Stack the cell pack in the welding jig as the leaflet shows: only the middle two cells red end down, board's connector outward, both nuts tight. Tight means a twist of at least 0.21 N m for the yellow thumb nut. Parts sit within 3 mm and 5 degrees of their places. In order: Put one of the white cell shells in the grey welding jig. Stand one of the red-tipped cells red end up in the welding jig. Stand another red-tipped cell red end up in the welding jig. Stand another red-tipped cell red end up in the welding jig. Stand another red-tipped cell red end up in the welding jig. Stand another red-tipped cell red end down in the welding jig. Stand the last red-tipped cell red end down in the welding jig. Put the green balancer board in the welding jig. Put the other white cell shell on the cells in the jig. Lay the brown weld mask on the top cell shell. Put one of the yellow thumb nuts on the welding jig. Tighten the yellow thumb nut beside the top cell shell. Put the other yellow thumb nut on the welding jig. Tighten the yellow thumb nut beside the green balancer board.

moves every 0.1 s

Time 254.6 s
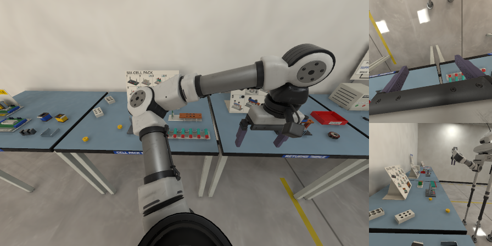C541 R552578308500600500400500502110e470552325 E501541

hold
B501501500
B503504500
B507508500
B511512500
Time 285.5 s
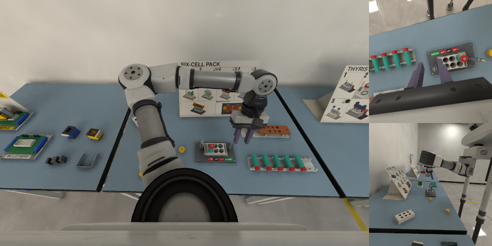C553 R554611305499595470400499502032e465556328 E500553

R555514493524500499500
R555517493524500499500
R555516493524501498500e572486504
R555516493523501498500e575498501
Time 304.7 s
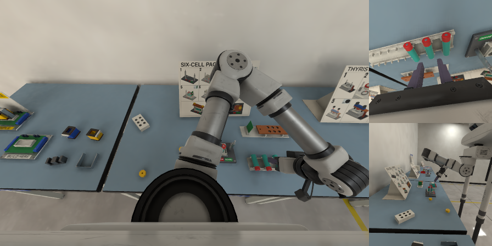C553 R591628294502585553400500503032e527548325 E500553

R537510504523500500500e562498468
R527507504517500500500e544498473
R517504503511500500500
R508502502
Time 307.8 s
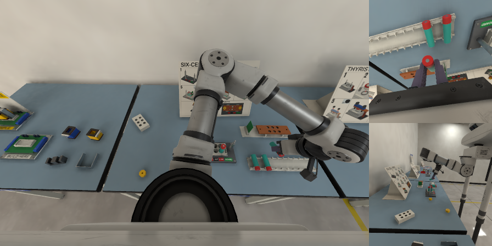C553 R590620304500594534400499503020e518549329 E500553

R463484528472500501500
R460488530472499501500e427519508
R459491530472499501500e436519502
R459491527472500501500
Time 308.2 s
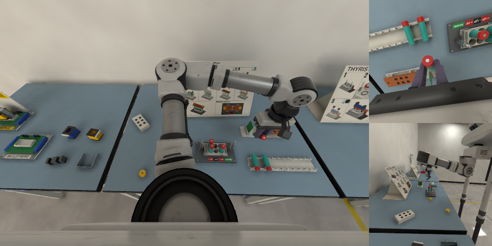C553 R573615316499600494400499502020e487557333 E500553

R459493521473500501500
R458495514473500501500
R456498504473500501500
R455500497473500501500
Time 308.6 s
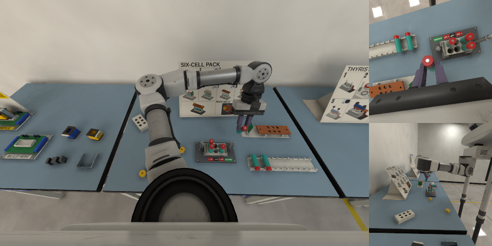C553 R555613321499590455400500502020e470568331 E500553

R458503490474500501500e471524491
R462505485477500502500e474515490
R471504486483501502500e479503492
R481503490489500501500
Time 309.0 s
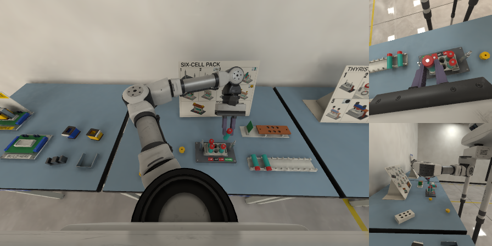C553 R541614316498573431400500503020e458576327 E500553

R491501495495500501500
hold
hold
R500500500500500500500
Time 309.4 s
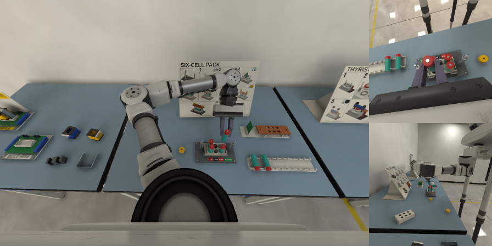C553 R540615315497571429400499503020e456576326 E500553

R500501500
R499507499e498494500
R499513499500500499500e498497499
R499521499
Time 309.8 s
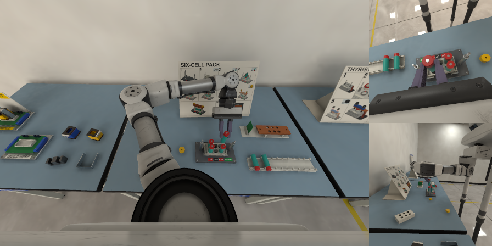C553 R539618315498571429400500503020e456575326 E500553

R499528500
R500527500
R500522500
R500516500
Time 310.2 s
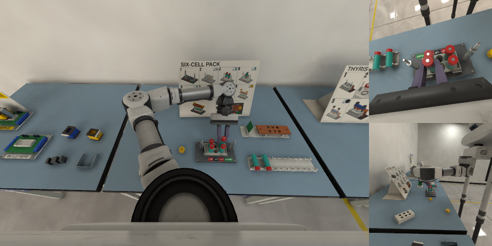C553 R539629315498570429400500503020e456581326 E500553

R500512500
R500510500
R500510500
R500508500
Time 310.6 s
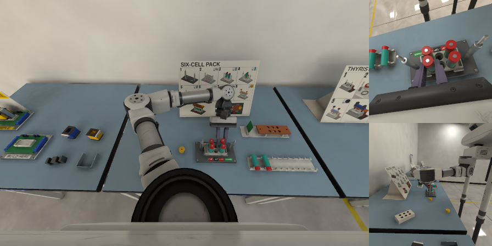C553 R539633315498571429400500503020e456583326 E500553

R500506500
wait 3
R500501500500500500512
hold
hold
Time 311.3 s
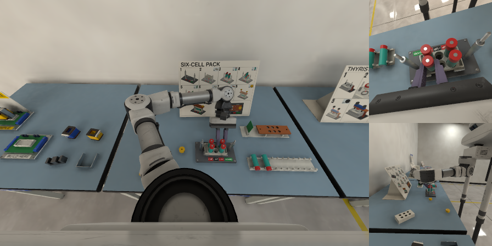C553 R539634315498570429400500503020e456584326 E500553

hold
hold
hold
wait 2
R500496500
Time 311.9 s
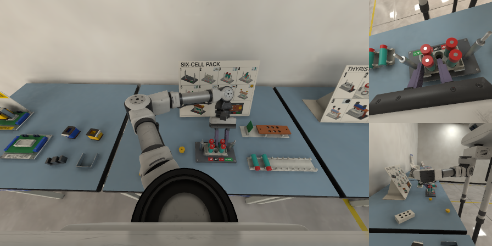C553 R539634315498571429400500503032e456584326 E500553

R500490500
R500480500e500487501
R501472501e502483502
R507470507e508482505
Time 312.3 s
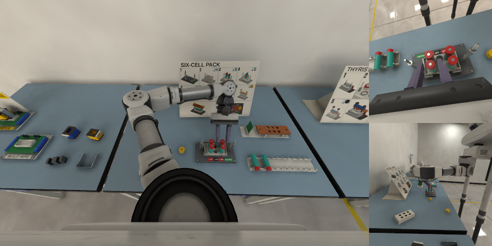C553 R540626315498571429400500503032e456580326 E500553

R513472513
R518477518
R519482520
R516489516
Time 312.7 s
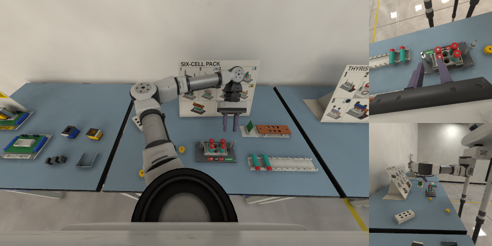C553 R547616323498571429400500503032e464574330 E500553

R510493510
R505497504
hold
R500500500
hold
B499499500
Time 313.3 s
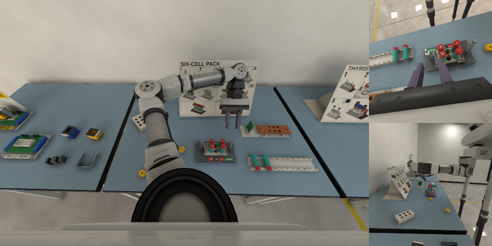C553 R549614324498570429400500503032e467573331 E500553

B492497500
B480493500
B466489500
B454485500
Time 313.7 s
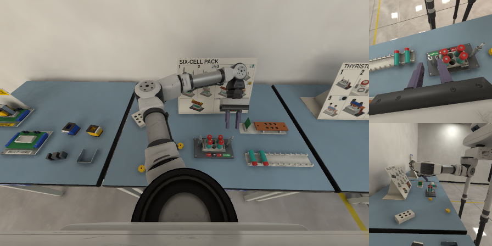C553 R549615324498570429400500503032e467573330 E500553

B446482500
B442481499
B443481499
B448483500
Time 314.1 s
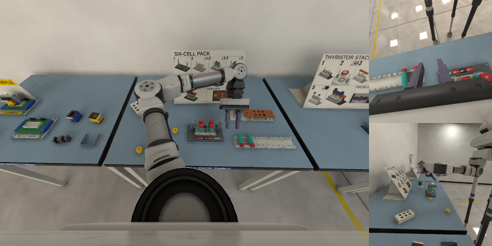C553 R549614324498571429400500503032e467574331 E500553

B457485500
B469490500
B483494500
hold
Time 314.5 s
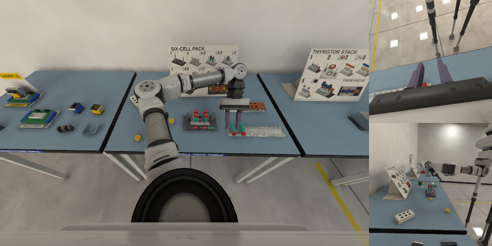C553 R549614324498571429400500503032e467574331 E500553

hold
hold
hold
hold
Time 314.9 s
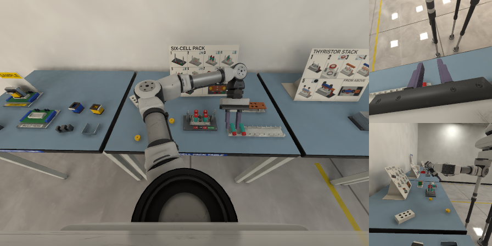C553 R549614324498571429400500503032e467573331 E500553

hold
hold
R503502503
R507505507
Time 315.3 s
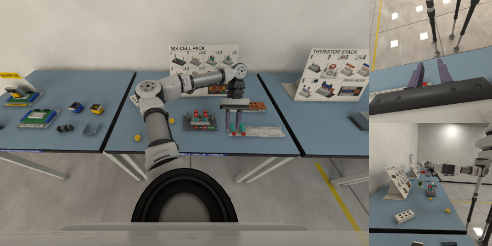C553 R550615325498571429400500503032e468574331 E500553

R514510514
R520515520
R526519525
R529522528499500500500
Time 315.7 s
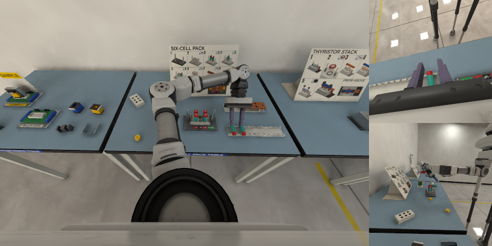C553 R559621334498570429400500503032e478577334 E500553

R531523530
R531523530
R528520527
R524517523
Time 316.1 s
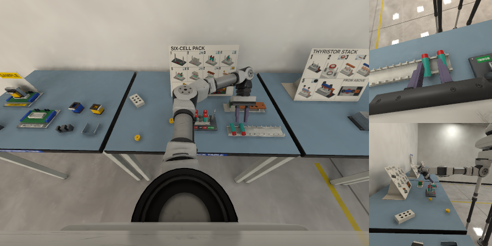C553 R571630346498569428400500503032e497582335 E500553

R517512517
R510508511
R505504505
R502501501500501500500
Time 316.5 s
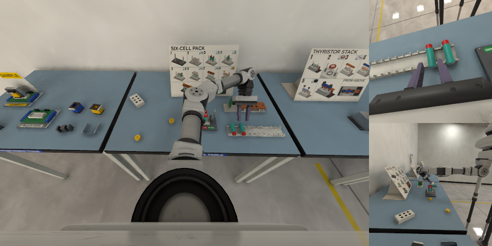C553 R575633349498569428400500503032e507583334 E500553

R500500500
hold
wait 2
R500500501
hold
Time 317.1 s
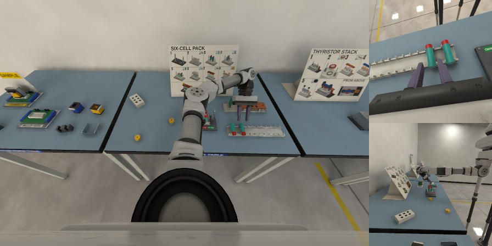C553 R575633350498569428400500503032e507583334 E500553

R500500501
hold
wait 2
R500504500500499500500
R500509500
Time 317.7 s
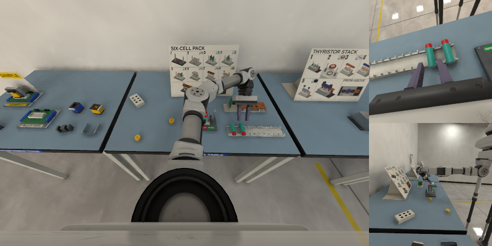C553 R575634350498569428400500503032e507584334 E500553

R499515500500499500500
R499518500
R500516500
R500511500500500500468
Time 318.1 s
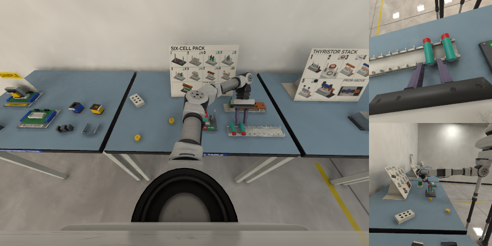C553 R575640350499569428400500502032e508587334 E500553

R500506499
R500503500
hold
hold
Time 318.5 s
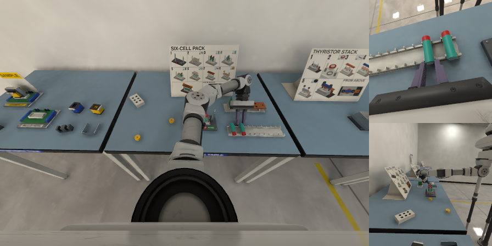C553 R575642350499569428400500502020e508588334 E500553

hold
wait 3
R500493500
R499485500502500500500
R495475501508500500500e480477504
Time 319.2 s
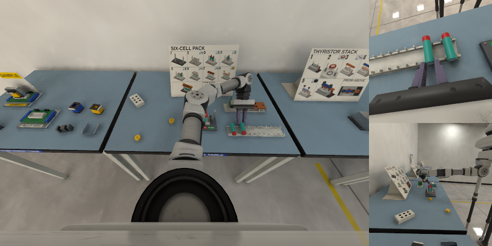C553 R574639350499570429400500502020e507586334 E500553

R490468502515500500500
R479466503521500500500
R470469503525500499500
R464471503526500499500
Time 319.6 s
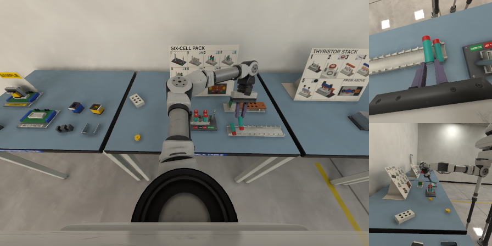C553 R566626351499588452400500502020e489571335 E500553

R463471503526500499500
R464470503527501500500
R464470503527501500500
R464469503526500500500
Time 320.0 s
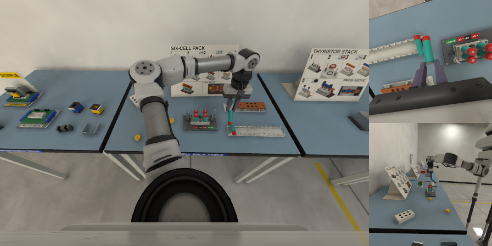C553 R551614352500599490400500503020e466554328 E500553

R463469503526500500500
R463472503527500500500e456483471
R464476503527500500500e457495472
R465485503527500500500
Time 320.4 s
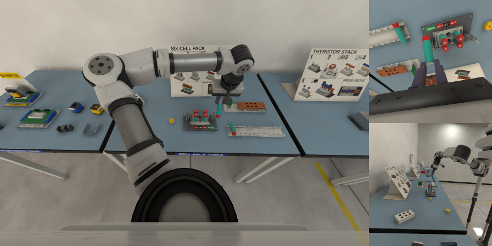C553 R536602354501596529400500502020e448546316 E500553

R465494503526500500500
R468503502525500500500
R472510502522500500500
R480511501516501500500
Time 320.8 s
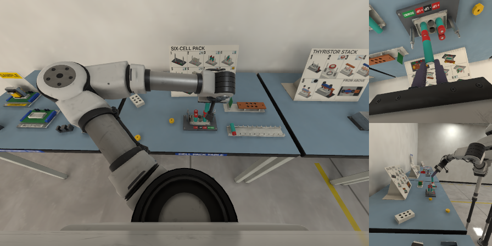C553 R522603355501579561400499502020e434545304 E500553

R487509500511501500500
R494505500
hold
hold
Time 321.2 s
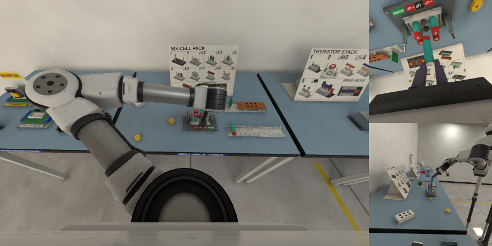C553 R519605355501573569400499503020e430547301 E500553

hold
R499500506
R498502512501500499500
R498508516
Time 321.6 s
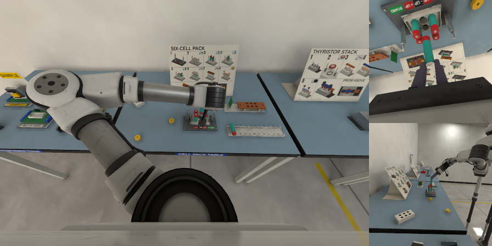C553 R519606357502572569400500503020e430547301 E500553

R498515516501500499500
R499523510
R499527504
R500525500
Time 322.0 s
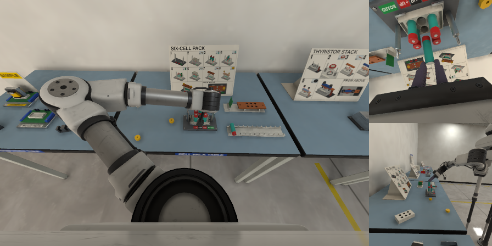C553 R518614362502572570400501503020e430553303 E500553

R501520499
R500515499
R499512500
R500509500
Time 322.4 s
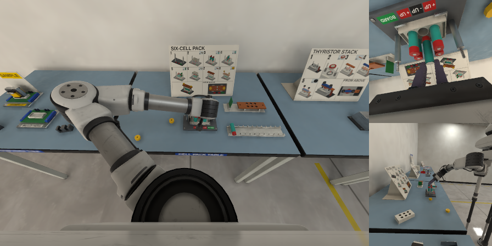C553 R518621362502572570400501503020e431557305 E500553

R500506500
R500503500
hold
hold
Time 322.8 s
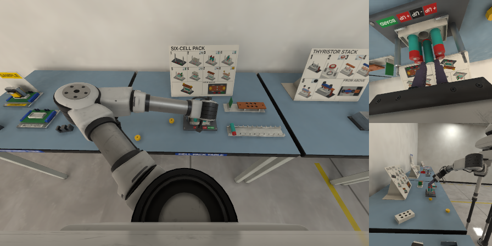C553 R518623362502572570400501503020e431558306 E500553

hold
R500500500500500500512
hold
R500501500
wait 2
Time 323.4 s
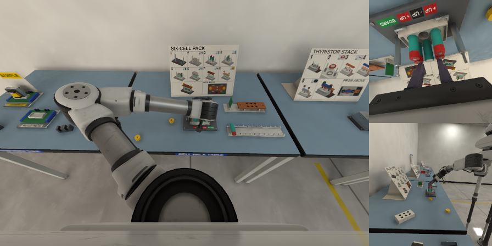C553 R518623362502572570400501503032e431558306 E500553

hold
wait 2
R500494500
R502487501499500500500
R509486506492500500500e509491506
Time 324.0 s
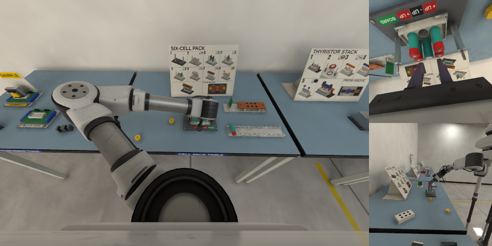C553 R518622362502572569400500503032e431556305 E500553

R517490511484499501500e518490516
R525494516477499501500e528492525
R528496517474500501500
R529497514473500500500
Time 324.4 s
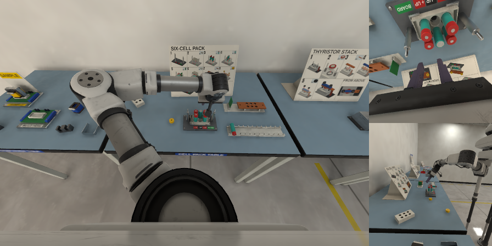C553 R527618368501589545400500502032e442553314 E500553

R529499510473500500500
R529503505472500500500
R528506500472500500500
R527509494473500500500
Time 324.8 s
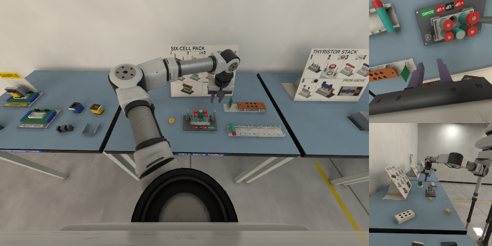C553 R540619370501600506400501502032e459557326 E500553

R526512488473500501500
R525516482473500501500
R524518478473500501500
R524519475473499501500
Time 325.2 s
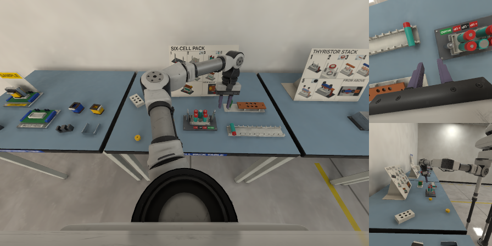C553 R550624363500594467400500502032e476567333 E500553

R524519475473499501500
R522518476475500500500
R520516479478500500500e532518503
R514511484484500500500e524511502
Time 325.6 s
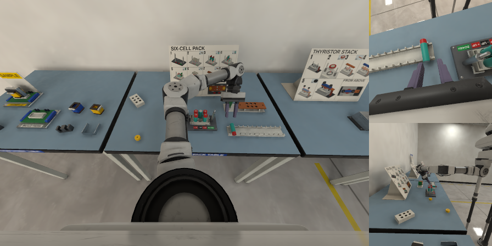C553 R560632353499576435400500502032e490578335 E500553

R509506490490500500500e516508501
R504503496495500500500
hold
R500500500
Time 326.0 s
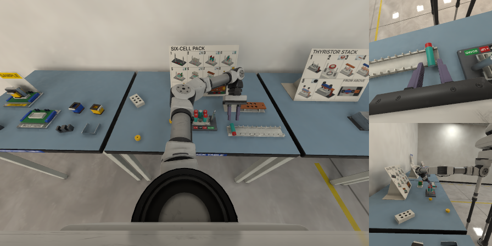C553 R562633351499569428400500502032e495581335 E500553

hold
R500501500
R500504499
R500508498
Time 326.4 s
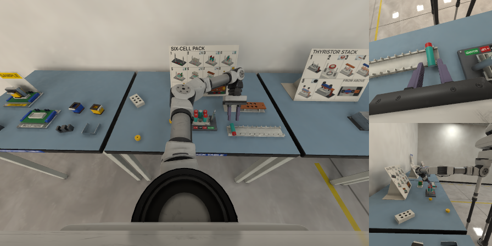C553 R562634350499570428400500502032e494581335 E500553

R500514499
R500518499
R500517499
R500511500500500500468
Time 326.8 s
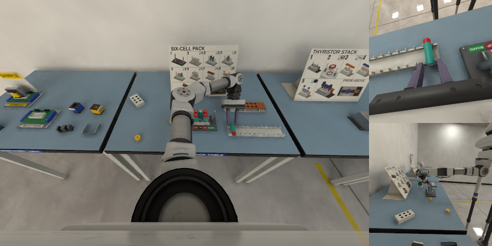C553 R562641350499570428400500502032e495584335 E500553

R500505500
R500503500
hold
hold
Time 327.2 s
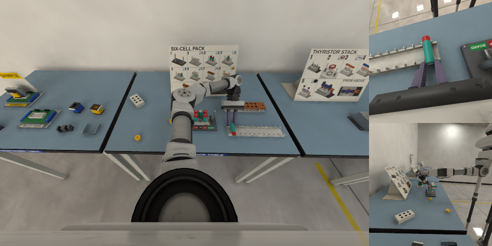C553 R562642350499569428400500502020e495585335 E500553

hold
R500494500
R499486500501500500500
R494476501508500500500
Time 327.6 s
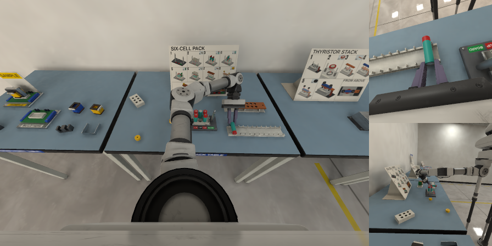C553 R562638350499571429400500502020e494584335 E500553

R488469502515500500500
R483466503522500500500
R480466504525500499500e458455492
R477467504527500499500
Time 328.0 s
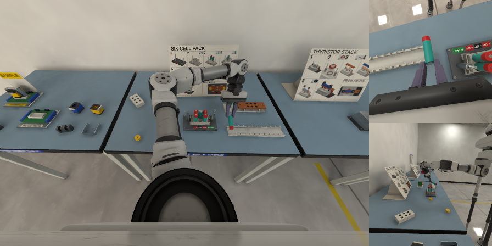C553 R554625351499590456400500502020e479568334 E500553

R475468504527500500500
R473469504527500500500
R471470504527500500500
R470470503526500500500e460469472
